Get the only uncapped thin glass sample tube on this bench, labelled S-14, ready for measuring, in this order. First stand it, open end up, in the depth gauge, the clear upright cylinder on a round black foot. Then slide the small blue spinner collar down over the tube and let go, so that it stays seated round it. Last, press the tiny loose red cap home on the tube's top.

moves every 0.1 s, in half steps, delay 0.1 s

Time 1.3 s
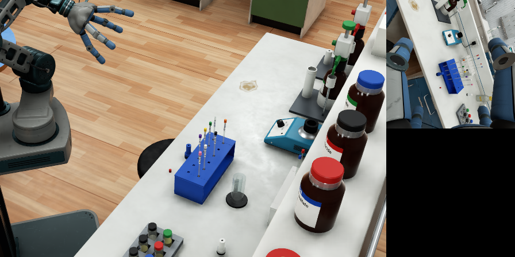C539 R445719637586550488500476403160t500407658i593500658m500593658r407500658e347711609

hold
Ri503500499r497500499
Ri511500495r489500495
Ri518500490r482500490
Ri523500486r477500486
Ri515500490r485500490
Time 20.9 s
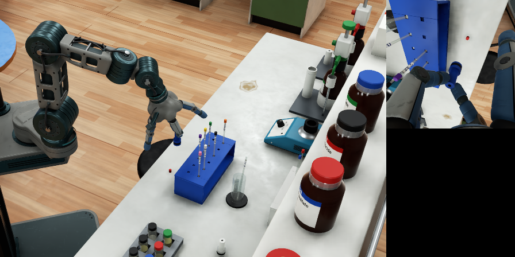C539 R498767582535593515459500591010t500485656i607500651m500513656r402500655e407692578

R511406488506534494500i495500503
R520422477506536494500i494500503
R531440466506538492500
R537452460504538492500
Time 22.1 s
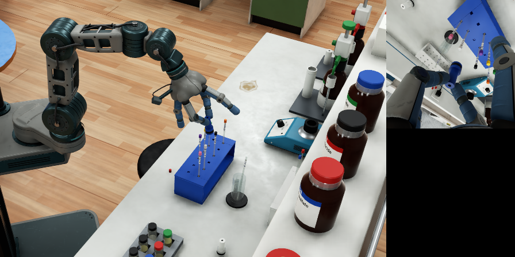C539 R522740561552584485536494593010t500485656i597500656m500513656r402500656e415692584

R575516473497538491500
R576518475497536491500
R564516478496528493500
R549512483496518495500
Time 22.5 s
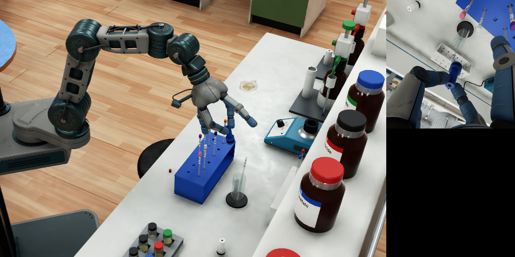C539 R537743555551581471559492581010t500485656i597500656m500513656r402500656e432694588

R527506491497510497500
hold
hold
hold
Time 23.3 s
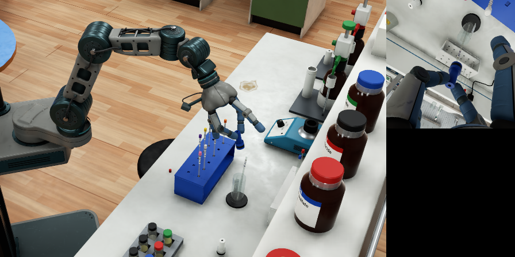C539 R542745552551579466564492577010t500485656i597500656m500513656r402500656e439697589

R508516493497498499500
R503508497
hold
R500500500
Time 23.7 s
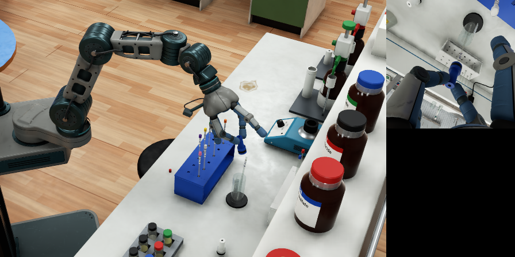C539 R543748551552578466563492577010t500485656i597500656m500513656r402500656e440697589

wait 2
R500502500
R504504499
R506506498
R506506498
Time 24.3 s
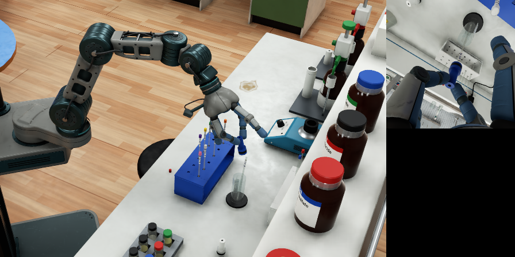C539 R544748551552578466563492577010t500485656i597500656m500513656r402500656e441697588

R506506498
R506506498
R506506498
R506504498
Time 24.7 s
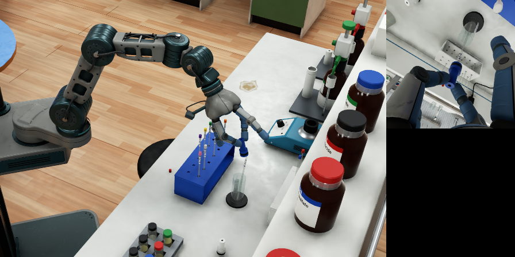C539 R545750551552578466563492577010t500485656i597500656m500513656r402500656e442698588

R504502499
R504502501
R506504500
R506504500
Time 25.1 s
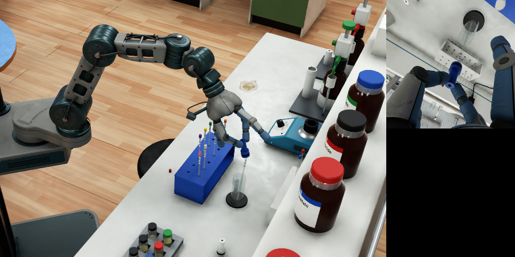C539 R546751550552578466563492577010t500485656i597500656m500513656r402500656e443699588

R508502497502502506500
R511498496503502514500
R514498497503502522500
R509500497503500522500
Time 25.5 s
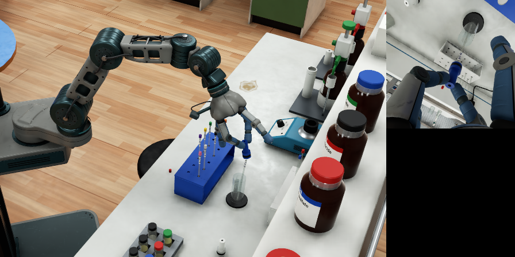C539 R548751550546582466564495577010t500485656i597500656m500513656r402500656e448701588

R501500496506500519500
R492502494506500513500
R491504497
R490502495503500501500
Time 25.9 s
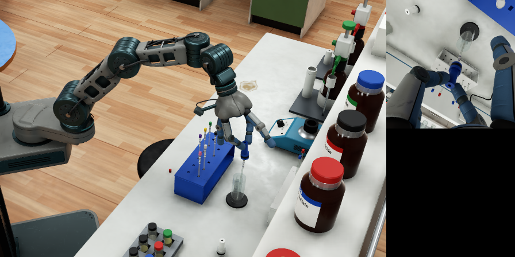C539 R548752549536588470564500577010t500485656i597500656m500513656r402500656e460709590

R488502496503500501500
R490504495503500503500
R490504495505500503500
R492506494505500503500
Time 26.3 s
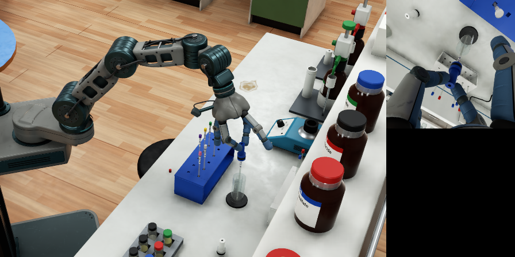C539 R546752548535589472564499577010t500485656i597500656m500513656r402500656e458708588

R492506494503500503500
R497508499
hold
R497500499502500499500
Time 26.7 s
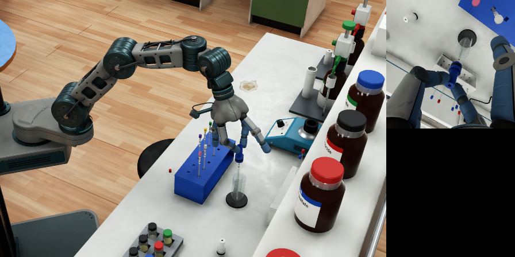C539 R544754548533590474564499577010t500485656i597500656m500513656r402500656e457708587

hold
R500500500
hold
R503502501
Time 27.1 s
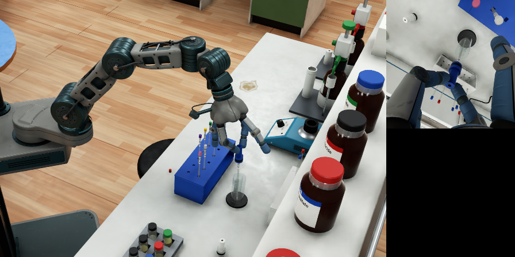C539 R544754547534591474564498577010t500485656i597500656m500513656r402500656e457707586

R502510499
R504520499501500502500
R506530498501500504500
R508538497501500504500
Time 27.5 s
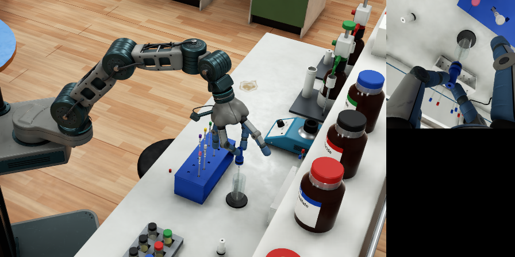C539 R545757547533591475564498577010t500485656i597500656m500513656r402500656e457708586

R510544499501500504500
R508544497501500504500
R508540499501500504500e508514487
R504530501
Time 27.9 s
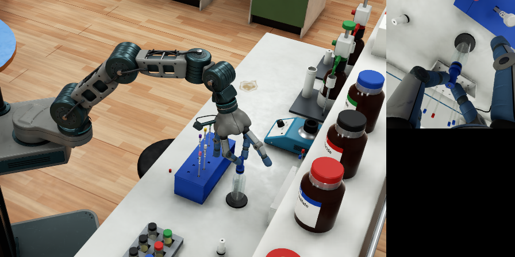C539 R547766547530592475564499577010t500485656i597500656m500513656r402500656e459710584

R502522499
R502514499
R501508502
hold
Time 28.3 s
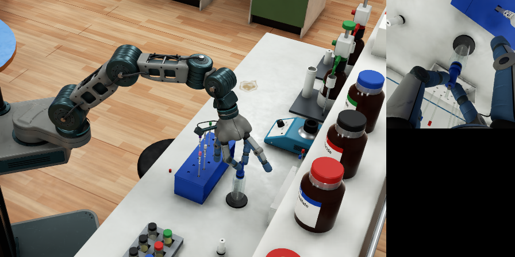C539 R547770547530592476564500577010t500485656i597500656m500513656r402500656e460711583

R500500500
R500500500501500502500
hold
hold
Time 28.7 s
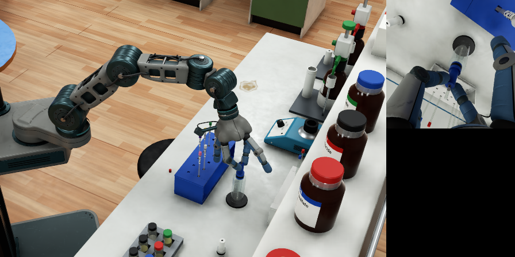C539 R547770547529593476564500577010t500485656i597500656m500513656r402500656e460711583

hold
Rt500507497m500487494
R500500500t500490504i499500500m500507503r501500500
Rt500463509i498500501m500539509r503500501
Rt500442506i497500501m500564506r503500502
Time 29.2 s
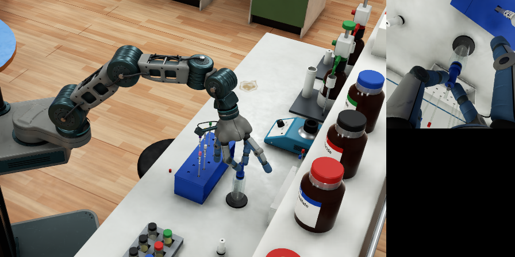C539 R547770547529593476564500577012t500483657i597500656m500514657r403500656e460712583

Rt500441499m500569499r503500502
Rt500462495r502500501
Rt500476493m500526492
hold
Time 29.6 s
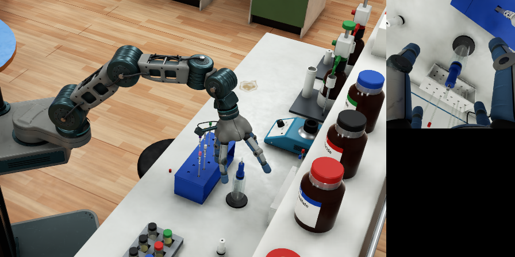C539 R547770547529593476564500577151t500416661i594500657m500586661r406500658e460712583

hold
R494478506t500509499i489500500m500492499r511500500
R487454511t500512500i488500500m500488500r512500500
R479428518t500512500i488500500m500488500r511500500
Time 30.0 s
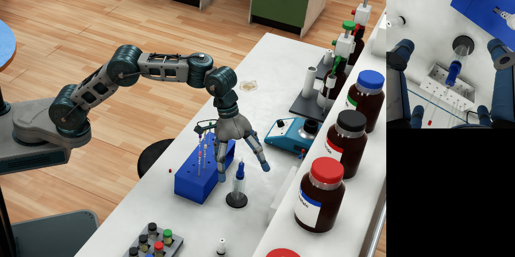C539 R546768548529593476564500577156t500413658i589500658m500588658r412500658e460711583

R471418520t500511500i489500500m500489500r510500500
R457428529501502502500t500511500i489500500m500489500r510500500
R439448539504508505500t500511500i489500500m500489500r510500500
R422478543507516508500t500511500i489500500m500489500r510500500
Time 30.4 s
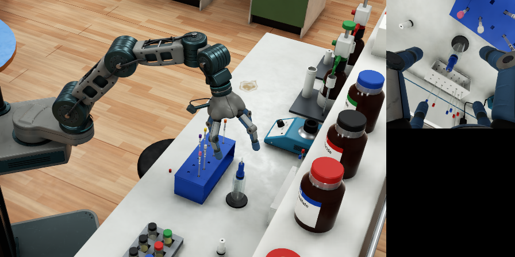C539 R541754552529593476564499576131t500426658i576500658m500576658r423500658e458707589

R413506544511524513500t500511500i489500500m500489500r510500500
R410518541513528515500t500511500i489500500m500489500r510500500
R413520544516530516500t500511500i489500500m500489500r510500500
R415520543518530515500t500512500i489500500m500489500r510500500
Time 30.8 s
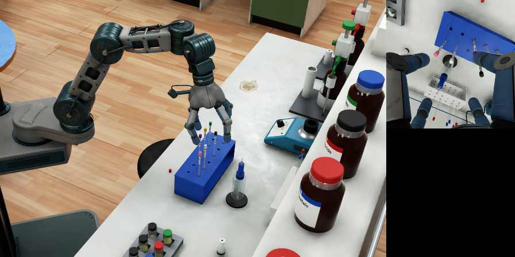C539 R522752562518596480577499564101t500441658i562500658m500561658r436500658e447700594

R417520541518530515500t500512500i488500500m500488500r511500500e448482484
R416518539519532513500t500512500i488500500m500488500r511500500e434482472
R416518539521532512500t500513500i488500500m500488500r512500500e420480463
R412524540520528510500t500513499i487500499m500487499r513500499
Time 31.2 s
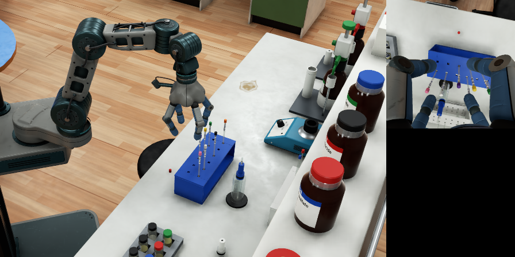C539 R505756571506599490589499545073t500456658i548500658m500548658r448500658e435695591

R414534539518524509500t500513499i487500499m500487499r513500499
R431556534513516506500t500512500i487500500m500487500r513500500
R456578525508508504500t500511500i488500500m500488500r512500500
R486594509t500510500i488500500m500488500r512500500
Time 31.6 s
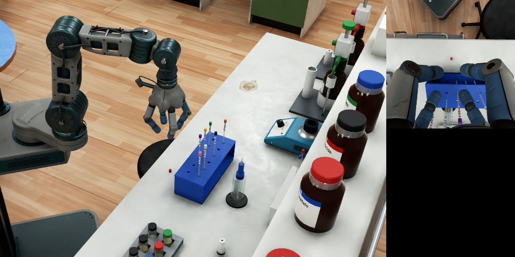C539 R489765579501600498595500532042t500472657i534500658m500533658r463500658e419692587

R509598495t500505500i488500500m500488500r513500500
R523596488t500504500i495500500m500495500r512500500
R525588487i495500500m500495500r506500500
R520570489t500501500i498500499m500498499r502500499
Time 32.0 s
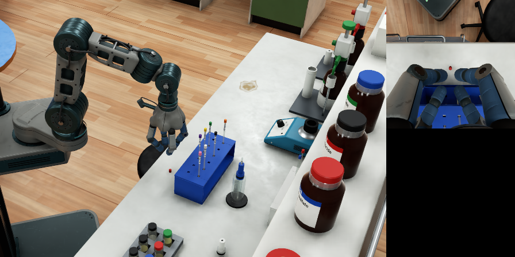C539 R491785578499600500595501531023t500480657i523500658m500522658r478500658e424693586

R514548491t500505498i491500497m500491497r507500497
R507524496t500500501i498500500m500499500r502500500
Rt500499501
Rt500498501
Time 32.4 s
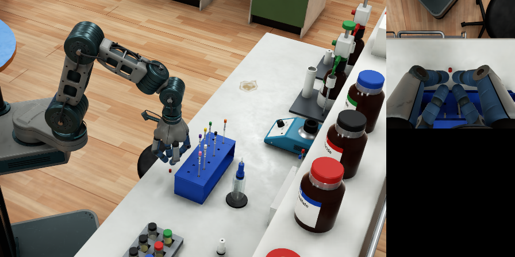C539 R494794577500600500595500531015t500483657i517500656m500517656r482500656e431695584

hold
hold
R500524500
R498546501
R498554501
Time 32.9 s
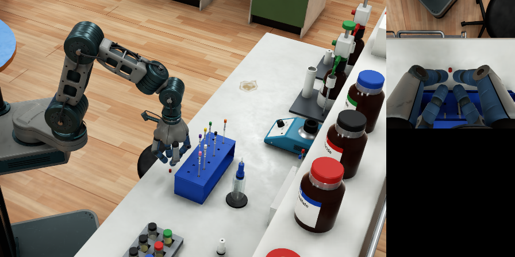C539 R494796577500600500595500531019t500481658i519500657m500519657r480500658e431695584

R498548501
R498534501
R500522500
hold
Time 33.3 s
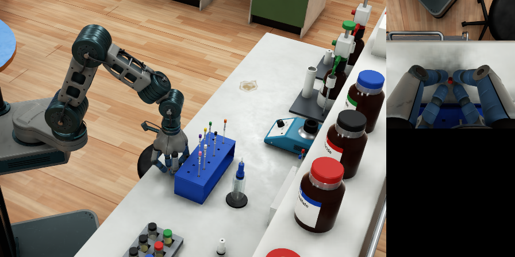C539 R493806577500600500595500531019t500481658i519500657m500519657r480500658e437697584

hold
R500506500t500505500i495500500m500495500r505500500
hold
Rt500505500r505500500
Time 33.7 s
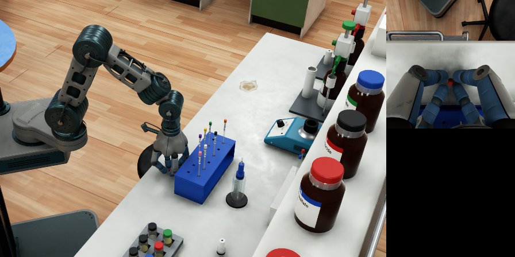C539 R493806577500600500595500531018t500482657i518500657m500519657r481500657e437697584

Rt500505500i495500500m500495500r505500500
Rt500505500i496500500m500495500r505500500
Rt500505500i496500500r505500500
R500506500t500501499i498500499m500498499r502500499
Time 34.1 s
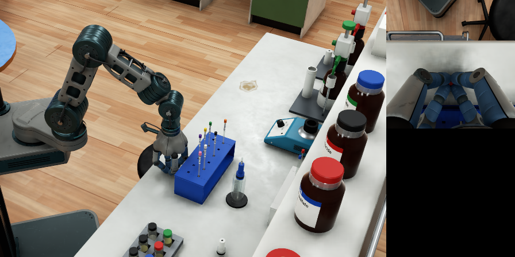C539 R493806577500600500595500531007t500488657i513500657m500514657r487500657e437697584

Rt500504497i493500496m500493496r507500496
Rt500506496i490500494m500490494r509500494
Rt500506497i491500495m500491495
hold
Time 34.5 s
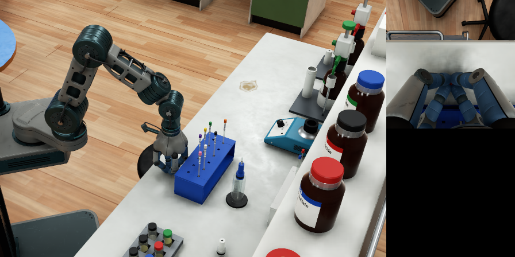C539 R494806577500600500595500531004t500489657i512500657m500512657r488500657e437697584

Rr508500496
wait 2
R498488501
R498470501
R500440500
